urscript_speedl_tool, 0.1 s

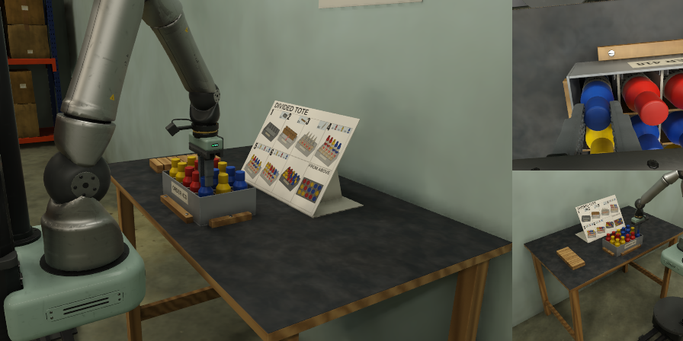R -127 366 1144, 0 100 1, -52 -1 86, 25. Base. Camera 482, 0 28 96, 100 -1 0

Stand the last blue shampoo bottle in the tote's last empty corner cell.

speedl(in_tool([0.000, 0.000, 0.000, 0.00, 0.00, 0.00]), a=5)
rq_move(158)
set_base([0.000, 0.000, 0.00])
